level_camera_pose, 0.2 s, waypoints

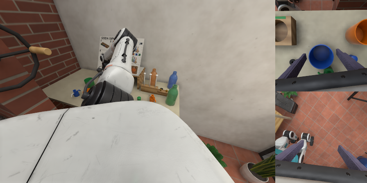R 257 234 -395, 0 100 0, 19 0 -98, 128. L -232 473 609, -4 98 -17, -98 0 19, 112. Base. Head 79 38. Camera 532, 0 62 78, 100 0 0
R564558151500600500519500402128 L442618402496598483402500519112 B500500500 E500500

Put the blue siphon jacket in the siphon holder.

L442618402496598483402500518072
